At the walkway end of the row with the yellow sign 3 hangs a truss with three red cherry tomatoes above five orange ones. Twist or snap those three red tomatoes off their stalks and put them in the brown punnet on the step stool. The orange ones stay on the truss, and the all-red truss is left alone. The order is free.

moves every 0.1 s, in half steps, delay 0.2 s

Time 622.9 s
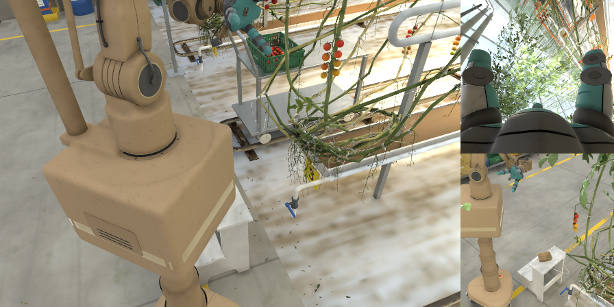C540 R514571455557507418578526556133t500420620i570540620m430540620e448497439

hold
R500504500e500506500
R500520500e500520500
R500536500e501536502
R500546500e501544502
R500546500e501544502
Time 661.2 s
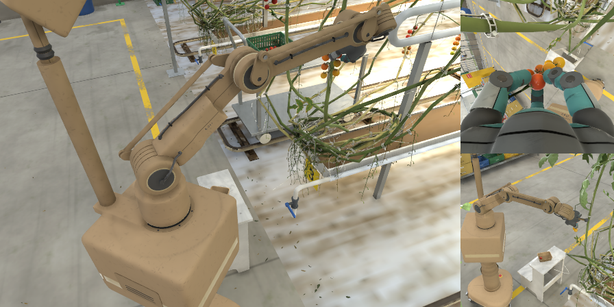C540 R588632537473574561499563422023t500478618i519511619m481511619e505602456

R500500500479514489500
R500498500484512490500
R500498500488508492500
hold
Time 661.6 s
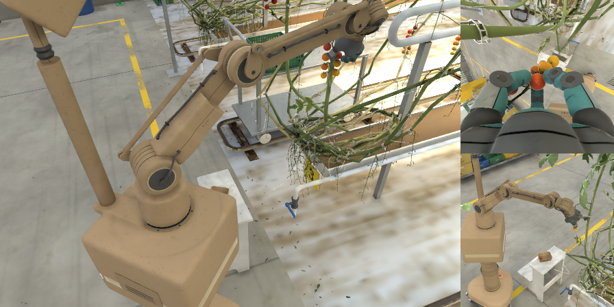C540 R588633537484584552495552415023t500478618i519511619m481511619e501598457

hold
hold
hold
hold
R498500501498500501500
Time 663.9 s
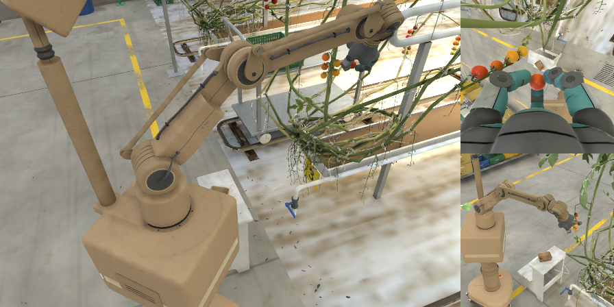C540 R592634516485587547503548412023t500478618i519511619m481511619e497590448

R386542504491458487500
R389546512491458487500
R390550517494458487500
R391552518494458487500
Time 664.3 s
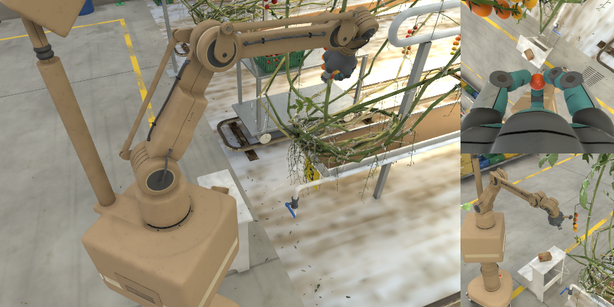C540 R571641512482591538532542415023t500478618i519511619m481511619e481578445

R395554520492458488500
R400556519492458488500
R404558520495458488500
R409560521495458488500
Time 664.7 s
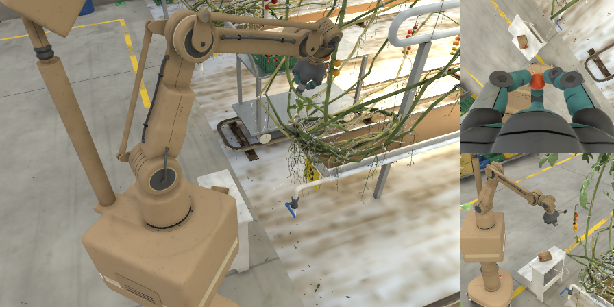C540 R549652516482594529559534427023t500478618i519511619m481511619e470573444

R412560521495458488500
R418562521495458488500
R421564522496460490500
R425568523496460490500
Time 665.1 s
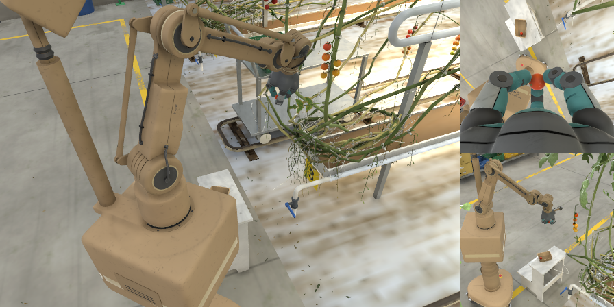C540 R530664520483596520581526447022t500478618i519511619m481511619e464571446

R427568526496458490500
R430570527495458488500m507496495
R434572528495458488500
R436574530496460490500
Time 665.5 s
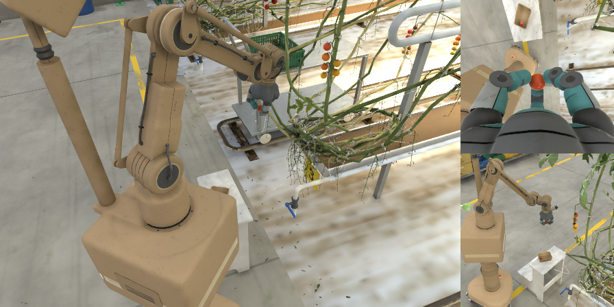C540 R515679525486598513595517473022t500478618i519511619m481511619e463572452

R438576536496458490500
R439578537496458490500
R439580540498458489500
R439584540498460489500
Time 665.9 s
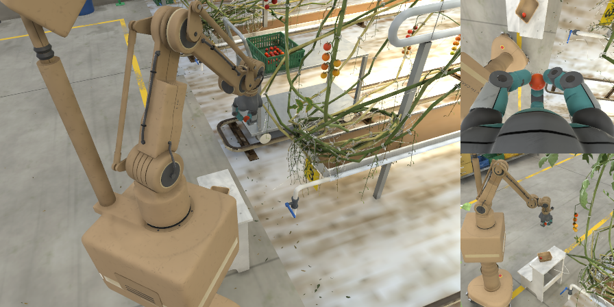C540 R502695532491599507600509501022t500478618i519511619m481511618e463577463

R440586544496458490500
R440590547498458491500
R440592550499460490500
R438594551498460489500
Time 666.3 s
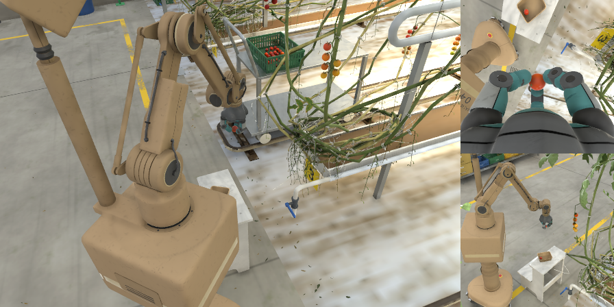C540 R490712540498600503595501531022t500478618i519511619m481511618e463587479

R437596550496462490500
R439598548498464491500
R442598546499466493500
R445598543499468493500
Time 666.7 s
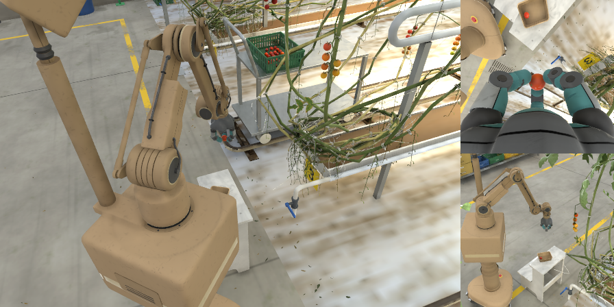C540 R477732550505600502583495556022t500478618i519511619m481511618e458603496

R451592538499474493500
R460584530500480494500
R470572518500488497500
R482558510499492498500
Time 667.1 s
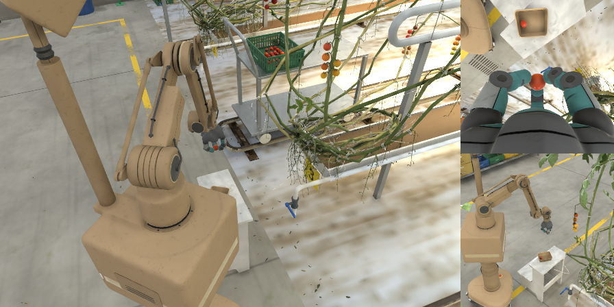C540 R466752559510599503569491572022t500478618i519511619m481511618e452620507

R491540505
R496524501500498500500
R499510498
hold
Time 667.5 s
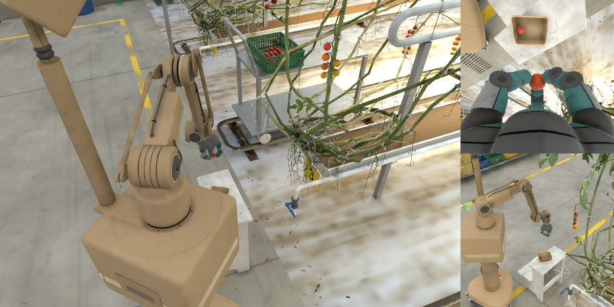C540 R463763561511599503565490575022t500478618i519511619m481511618e450629511

hold
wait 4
R503498500
hold
hold
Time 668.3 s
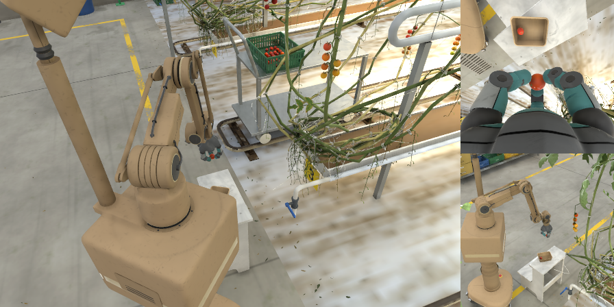C540 R463764561511599503565490575022t500478618i519511619m481511618e450630511

hold
R499500498
R499506498
R500514500e500514500
R500524500e502526499
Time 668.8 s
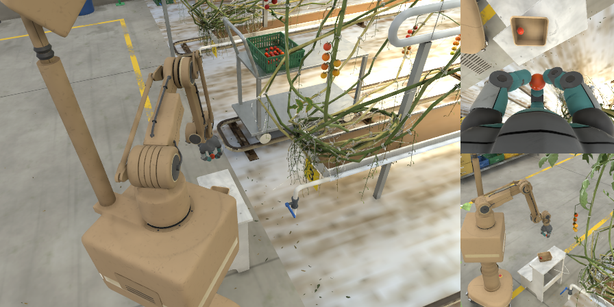C540 R463765561511599503565490575022t500478618i519511619m481511618e450630511

R500534500e500536497
R500542500e500544497
R500550500e500550500
R500558500e501558504
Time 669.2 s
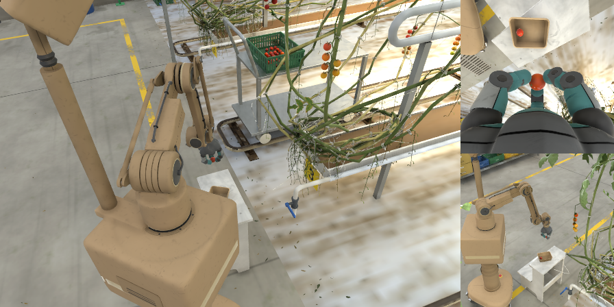C540 R463772561511599503565490575022t500478618i519511619m481511618e450637511

R500554500e500554503
R500546500e500546500
R500538497e500540500
R500540497e500542500
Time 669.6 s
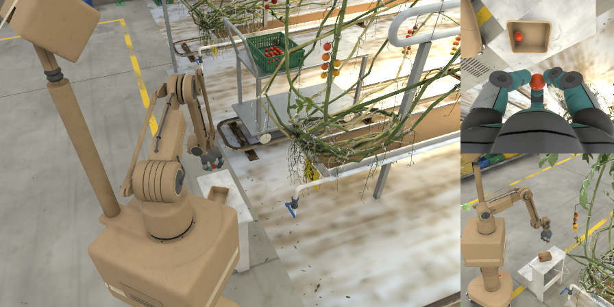C540 R463782561511599503565490575022t500478618i519511619m481511618e450648511

R500544500e500546500
R500546500e500546500
R500540500e502542499
R500542500e500544500
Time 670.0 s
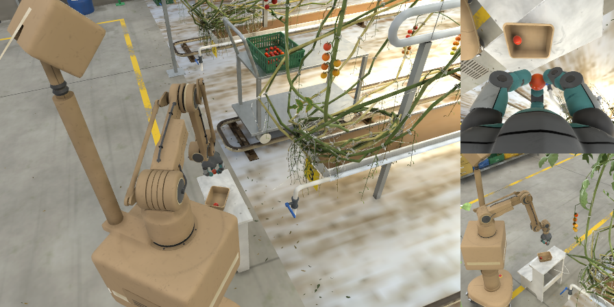C540 R463792561511599503565490575022t500478618i519511619m481511618e450657511

R500546500e500548497
R500546500e500548500
R500546500e500548500
R500548500e500548500
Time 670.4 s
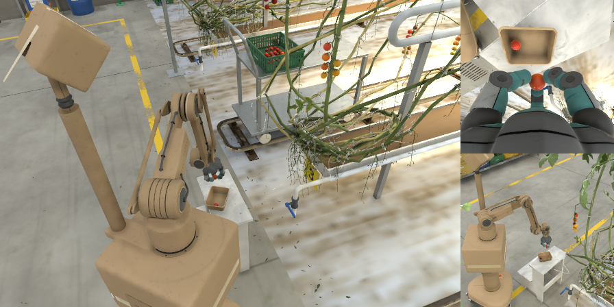C540 R463801561511599503565490575022t500478618i519511619m481511618e450666511

R500540500e500542500
R500540497e500540500
R500542497e500542500
R500538500e500540500
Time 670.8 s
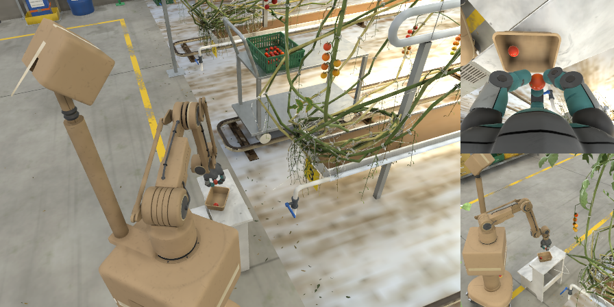C540 R463810561511599503565490575022t500478618i519511619m481511618e450675511

R500538500e500540500
R500538500e500540497
R500534500e500536497
R500522500e500524497
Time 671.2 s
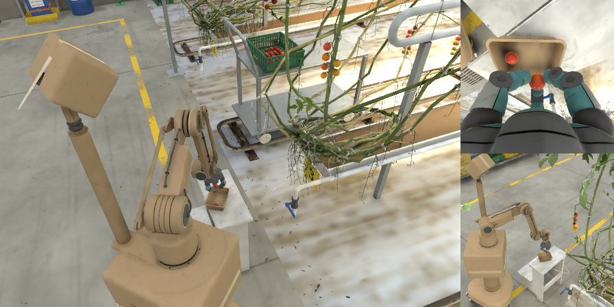C540 R463818561511599503565490575022t500478618i519511619m481511618e450684511

R500512500
hold
hold
hold
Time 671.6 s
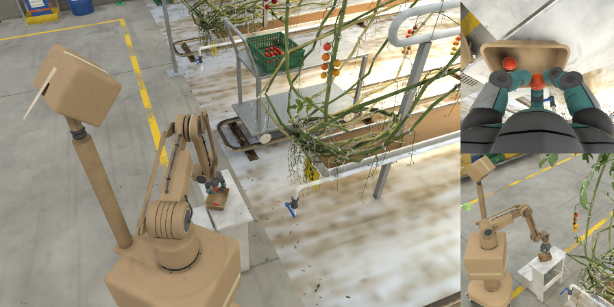C540 R463821561511599503565490575022t500478618i519511619m481511618e450687511

hold
R502510496500500497500
R502524493499502496500
R502536493499502496500
R502542496
